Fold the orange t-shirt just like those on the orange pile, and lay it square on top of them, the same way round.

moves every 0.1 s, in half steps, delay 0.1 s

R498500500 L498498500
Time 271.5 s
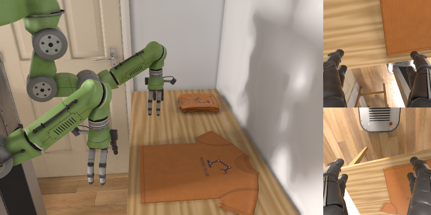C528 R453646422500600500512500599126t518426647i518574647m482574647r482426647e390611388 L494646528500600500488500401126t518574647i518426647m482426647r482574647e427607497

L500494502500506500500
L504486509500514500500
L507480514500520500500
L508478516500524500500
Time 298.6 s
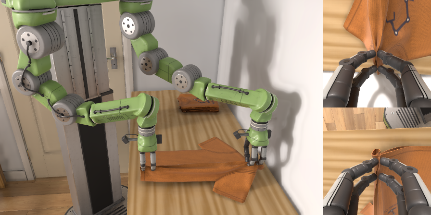C528 R488668447501600493493507600001t518496646i518513646m482509647r482493646e414620471 L589668454501600493493507600000t518506647i518490647m482494648r482509647e525603504

R498462493484500500500 L498460493484500500500
R500458490484500498500 L500458492484500500500
R500456490484500498500 L500456490484500500500
R499456487482500500500 L499454487482500498500
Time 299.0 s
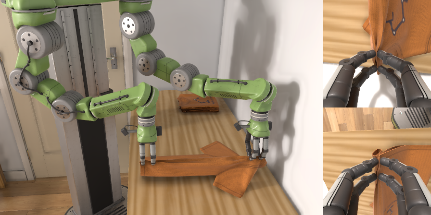C528 R488661445502599483493517598001t518496646i518513646m482509647r482493646e414618472 L589661453501599483493517598000t518506647i518490647m482494648r482509647e524603506

R497454487480500499500 L499452487480500497500
R498452485480500499500 L497452487480500499500
R498450483480500499500 L498448483480500499500
R500448482480502499500 L498448481482500500500
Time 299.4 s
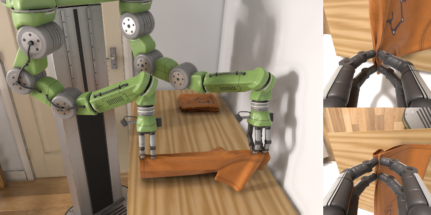C528 R488651442502595470493531595001t518496646i518512646m482509647r482492646e414615473 L589651449503595470493531595000t518506647i518490647m482494648r482509647e522602509

R499448479482500500500 L499448479482500500500i500541471
R499448477482500500500 L500446475482500500500
R500446473482500500500 L500444473482500500500
R501446471482500498500 L498444473482500498500
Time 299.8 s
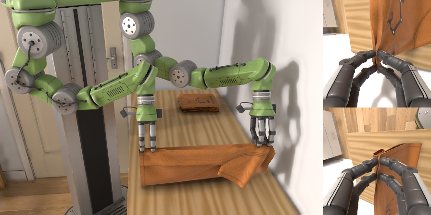C528 R488640437503590457493543590001t518496646i518512646m482509647r482492647e415611473 L589640444503590457493543590000t518506647i518490647m482494648r482509647e523600510

R499448471482500498500 L499446471482500498500
R497448470482500500500 L499448469482500500500
R499448469482500500500 L499446469482500500500
R500450467482500498500 L499448469482500498500
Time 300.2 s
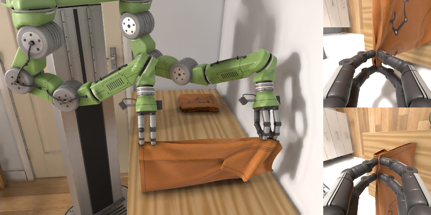C528 R489627429504583445494556583001t518496646i518512646m482508646r482492647e417607473 L590627436504583445493555583000t518506647i518490648m482494648r482509647e524597510

R500450467482500498500 L500450467482500498500
R500452467482500500500 L500450467482500498500
R499452469482502500500 L497452468482502500500m500541469r500459471
R497454468482500498500 L499454469482500500500
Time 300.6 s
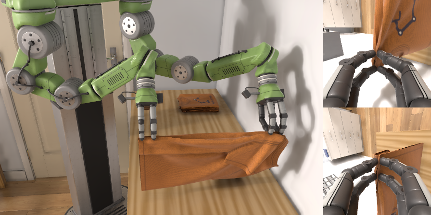C528 R490618423504577436494564576001t518495646i518512646m482508646r482492647e418605473 L590618430505576436494564576000t518506647i518490648m482494648r482508647e525595509

R497458468482500498500 L500456467484500498500
R498460467482500498500 L498458467484500498500
R500462467484500498500 L499460469484500498500
R499464469486500499500 L499464469484500498500
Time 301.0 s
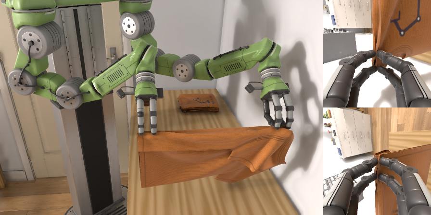C528 R490609415505568427495573568001t518495646i518512646m482508646r482492647e420605472 L591609423505568427495573568000t518506647i518489648m482494648r482508647e526593507

R499466471486500499500 L499466469486500499500
R499468471486500499500 L499466471486500499500
R498470473486500499500 L498470473488500499500
R497474477488500499500 L497474477488500499500
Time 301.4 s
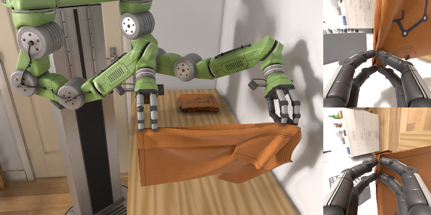C528 R491602409506561421496579561001t518495646i518512646m482508646r482492647e422604471 L592602416506561421496580560000t518505647i518489648m482494648r482508647e527592505

R498484485 L497482487
hold
R496498501498500500500
hold
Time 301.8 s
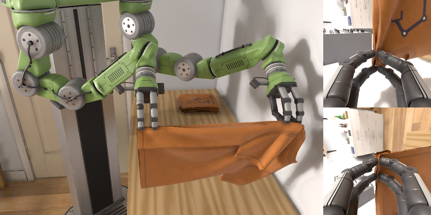C528 R491600406506557418496582557001t518495646i518512646m482508646r482492647e423604470 L592600413506557418496582557000t518505647i518489648m482494648r482508647e528591504

L496498501
hold
hold
hold
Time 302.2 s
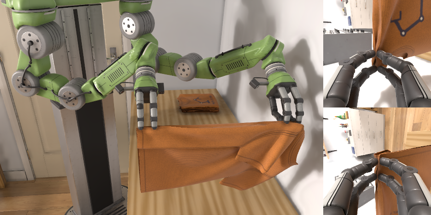C528 R491599406506557418496582557001t518495646i518512646m482508646r482492647e423605471 L591600413506557418496582557000t518505647i518489648m482494648r482508647e527591504

L496498501
hold
hold
hold
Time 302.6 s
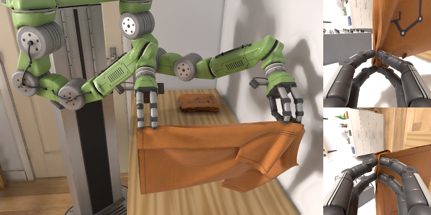C528 R491600406506557418496582557001t518495646i518512646m482508646r482492647e423605471 L591600413506557418496582557000t518505647i518489648m482494648r482508647e527591504

R496500501
hold
hold
hold
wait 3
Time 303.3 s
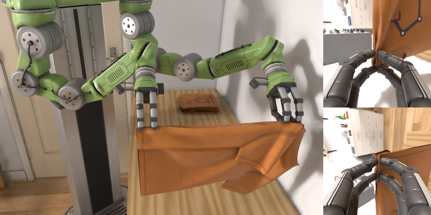C528 R491600406506557418496582557001t518495646i518512646m482508646r482492647e422605471 L591600413506557418496582557000t518505647i518489648m482494648r482508647e527591504

hold
hold
hold
hold
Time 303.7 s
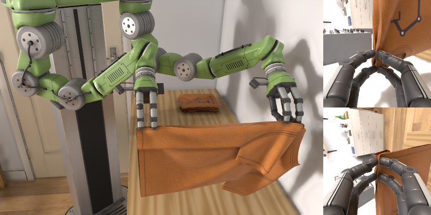C528 R491600406506557418496582557001t518495646i518512646m482508646r482492647e422605471 L591600413506557418496582557000t518505647i518489648m482494648r482508647e527591504

hold
hold
hold
hold
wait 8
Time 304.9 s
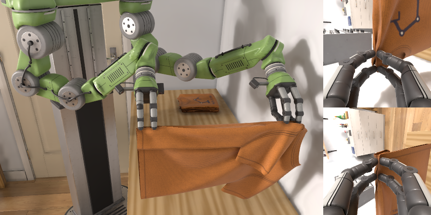C528 R491600406506557418496582557001t518495646i518512646m482508646r482492647e422605471 L591600413506557418496582557000t518505647i518489648m482494648r482508647e527591504

hold
hold
hold
hold
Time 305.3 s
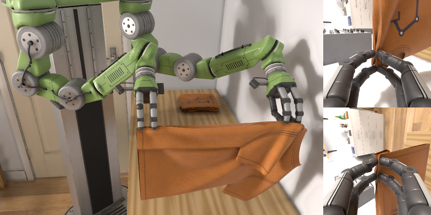C528 R491600406506557418496582557001t518495646i518512646m482508646r482492647e422605471 L591600413506557418496582557000t518505647i518489648m482494648r482508647e527591504

hold
hold
hold
hold
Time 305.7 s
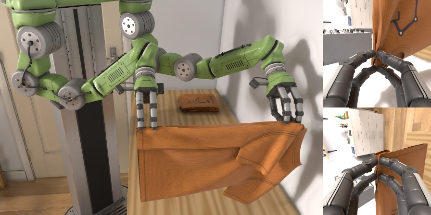C528 R491600406506557418496582557001t518495646i518512646m482508646r482492647e422605471 L591600413506557418496582557000t518505647i518489648m482494648r482508647e527591504

hold
hold
hold
hold
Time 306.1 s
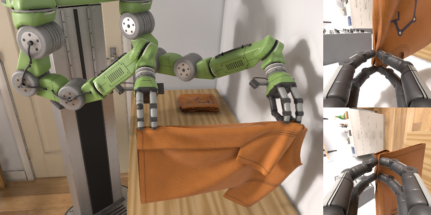C528 R491600406506557418496582557001t518495646i518512646m482508646r482492647e422605471 L591600413506557418496582557000t518505647i518489648m482494648r482508647e527591504

hold
hold
hold
hold
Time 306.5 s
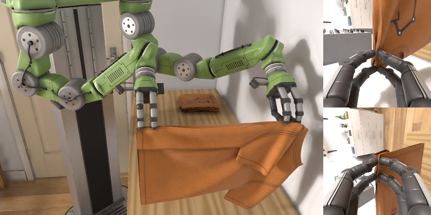C528 R491600406506557418496582557001t518495646i518512646m482508646r482492647e422605471 L591600413506557418496582557000t518505647i518489648m482494647r482508647e527591504

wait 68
Re502502499 Le498486501
R497500505e513518497 L497498503e498484501
R497502514502500500500 L497502514e494492507
R497506522 L494508523502500499500
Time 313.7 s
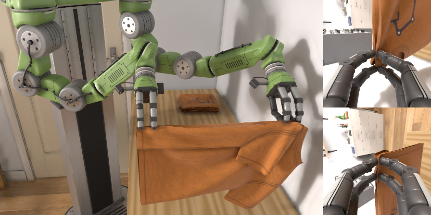C528 R491600407506558418496582557001t518495646i518512646m482508646r482492647e424607471 L591600414506558418496582557000t518505647i518489648m482494647r482508647e526590506

R495506528502500500500 L495504528502500499500
R494512532 L494510532504500501500
R494508532504500499500 L494508532504500501500
R494512533 L496510534
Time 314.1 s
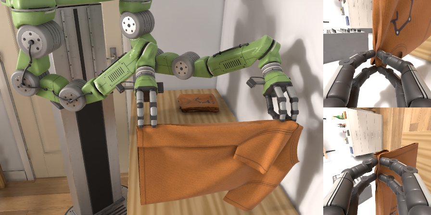C528 R490602413506559420496581559001t518495646i518512646m482508646r482492647e422607472 L591602421506559420496581559000t518505647i518489648m482494647r482508647e525591509

R494514533504500501500 L496512534504500501500
R493516537504500501500e500512508 L495514536504500501500e498502508
R495516538504500501500e502514507 L495514538504500499500e494512517
R494518540504500501500e496506507 L494518542504500499500
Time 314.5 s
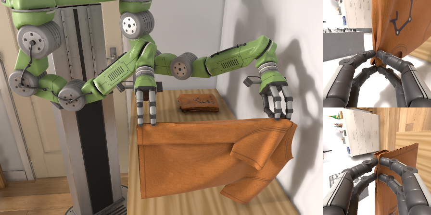C528 R489606421506561421495579561001t518495646i518512646m482508646r482492647e420609474 L591606428506561421496579561000t518505647i518489648m482494647r482508647e523594513

R494518540506500499500e492500506 L494518542504500501500
R494520542e490500506 L494520542504500501500
R494524542506500501500e492502506 L494522542506500501500
R494526542506500501500 L494522542506500499500
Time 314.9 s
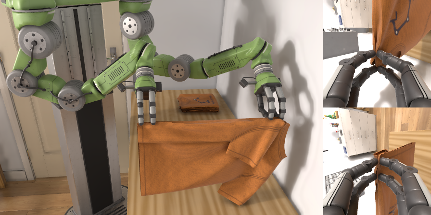C528 R489610430506564423495577564001t518495646i518512646m482508646r482492647e418609476 L590610437506564423495577564000t518505647i518489648m482494647r482508647e521597517

R494528542506502499500 L494528542506500499500
R494530542508502500500 L494530542508500500500
R494532542508500502500 L496530542508500502500
R494534542508500500500 L494532542508502502500
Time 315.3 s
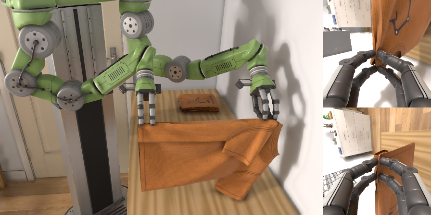C528 R488617439505568426495574567001t518495646i518512646m482508646r482492647e416609477 L589617446506568427495574568000t518505647i518489648m482494647r482508647e518599521

R492536541508500500500 L494534540508500500500
R492536539508500500500 L494536540508500500500
R492538539508500502500 L494538540508500500500
R494540540508500502500 L494540540508500500500
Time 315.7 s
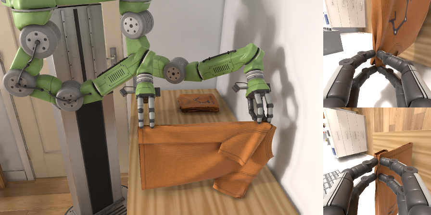C528 R488624447505571430495570571001t518495646i518512646m482508646r482492647e415610478 L589624454506571430495570571000t518506647i518489648m482494647r482508647e516602523

R494542540510500500500 L494540540508500502500
R494540540510500500500 L494540540508500502500
R495540538508500500500e495504503 L494542540508500500500
R494542540508500500500e495502503 L494542540508500500500
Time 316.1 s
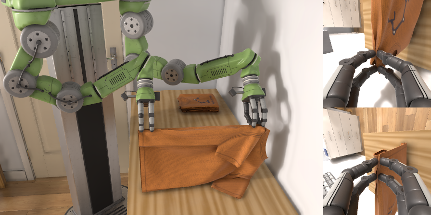C528 R487634456504576435494566575001t518496646i518512646m482508646r482492647e413612479 L588634463505575435494566575000t518506647i518489648m482494647r482508647e513606527

R494542540508500500500e495502503 L494540540508500500500
R494542540508500500500e495504503 L495540538508500500500
R493542537510500500500e495506503 L493542537510500500500
R493542537510500500500e498508501 L495542538510500500500
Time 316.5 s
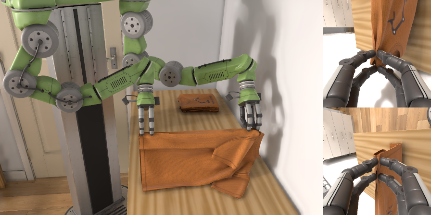C528 R486644465504579439494561579001t518496646i518512646m482508646r482492647e412613480 L587644472505579439494561579000t518506647i518490648m482494647r482508647e511609530

R495542538510500500500e499510504 L495540538510500500500e497506505
R495542538508498500500e501504502 L495542538508500500500e494516509
R495542536508500500500e498498501 L495540536508500500500e494520509
R493544535510500500500 L493542535510500500500
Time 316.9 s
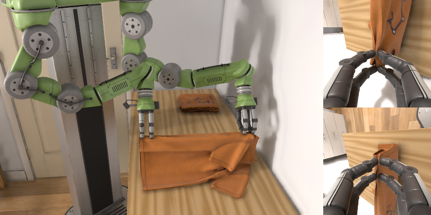C528 R486653473503583444494556582001t518496646i518512646m482508646r482492647e412614480 L587653480504583444494556583000t518506647i518490648m482494647r482508647e509612532

R496540534510500500500 L496540534510500500500
R494540533510498500500 L496542534508500500500
R494540532508500500500 L496540534508500500500
R494540532509500498500 L494538533508498500500
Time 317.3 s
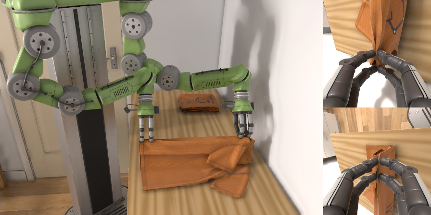C528 R485662480503586449494551586001t518496646i518512646m482508646r482492647e413617481 L586662487504586450494550586000t518506647i518490647m482494647r482508647e508615533

R494538532508500500500 L494538532508498500500
R494538532510500500500 L495536530508500500500
R497536530508500500500 L495534530508500500500
R495534530508500500500 L497532530508500500500
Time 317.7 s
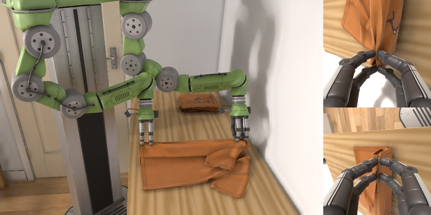C528 R485671487503589454494546589001t518496646i518512646m482508646r482492647e414621482 L586670494504589455493546589000t518506647i518490647m482494647r482508647e507617534

R498498500500500500500 L498498500500500500500
R499484487
hold
hold
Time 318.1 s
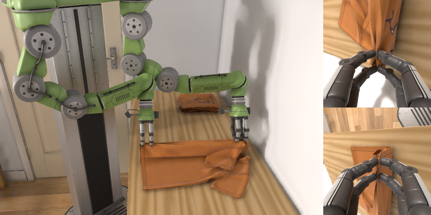C528 R485671487503589454494546589001t518496646i518512646m482508646r482492647e414621482 L586670494504589455493546589000t518506647i518490647m482494647r482508647e507617534

hold
L498498501
hold
hold
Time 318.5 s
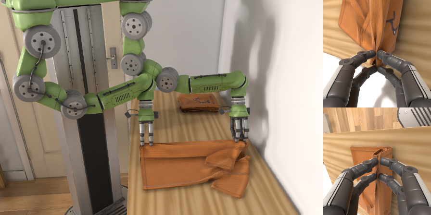C528 R485671487503589454494546589001t518496646i518512646m482508646r482492647e414621482 L586671494504589455493546589000t518506647i518490647m482494647r482508647e507617534

hold
hold
hold
hold
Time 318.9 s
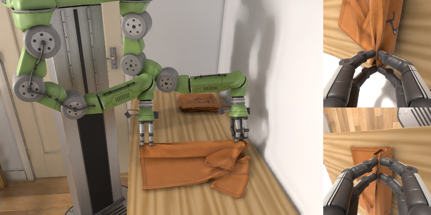C528 R485671487503589454494546589001t518496646i518512646m482508646r482492647e414621482 L586670494504589455493546589000t518506647i518490647m482494647r482508647e507617534

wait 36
Re500502500 Le500488500
hold
hold
hold
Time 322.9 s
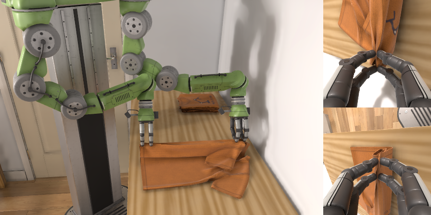C528 R485671487503589454494546589001t518496646i518512646m482508646r482492647e414622482 L586670494504589455493546589000t518506647i518490647m482494647r482508647e507615534

hold
hold
Rt500527482
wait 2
B497502500
B488509500
B475519500
B465527500
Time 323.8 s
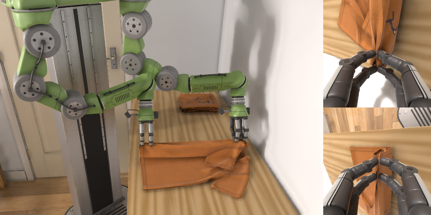C528 R484671489503589455494545589001t518496646i518512646m482508646r482492647e413622488 L585671496504589455493545589000t518506647i518490647m482494647r482508647e506615541

B461530500
B464527500
B474520500
B488509500
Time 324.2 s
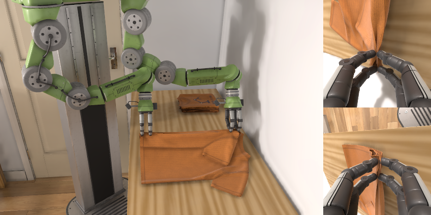C528 R483670510503588453494547588001t518496646i518512646m482508646r482492647e412622503 L584670517504589454493546588000t518506647i518490647m482494647r482508647e505616556

hold
hold
hold
hold
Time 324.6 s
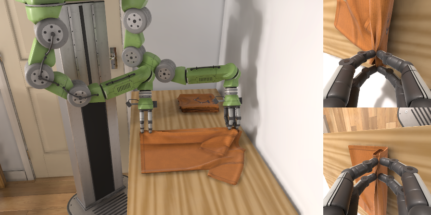C528 R483671511503589454494546589001t518496646i518513646m482508646r482492647e412622507 L584670518504589455494545589000t518506647i518490647m482494647r482508647e505615559

hold
hold
hold
hold
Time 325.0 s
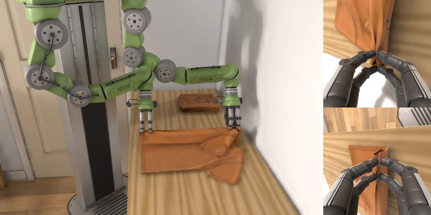C528 R483670513503589454494546588001t518496646i518513646m482508646r482492647e412622507 L584670520504589454493546589000t518506647i518490647m482494647r482508647e505615560

hold
hold
hold
hold
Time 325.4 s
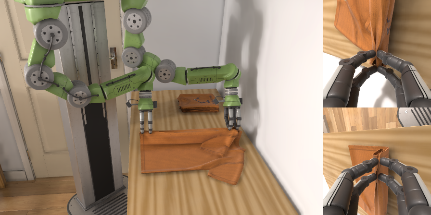C528 R483671511503589454494546589001t518496646i518513646m482508646r482492647e412622507 L584671519504589455493545589000t518506647i518490647m482494647r482508647e505615559

hold
hold
R498502501504500499500 L497504505
R497506505508500500500 L495510511
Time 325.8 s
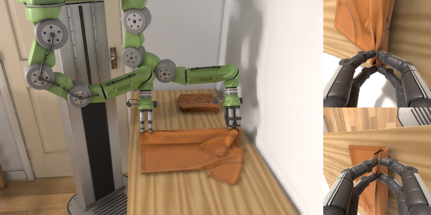C528 R483671512503589454494546589001t518496646i518513646m482508646r482492647e412622507 L584671519504589454493546589000t518506647i518490647m482494647r482508647e505616559

R496508509510500500500 L496516517
R497510514512500501500 L497516520
R496514516515500499500 L497518520
R496516516515500499500 L495520519
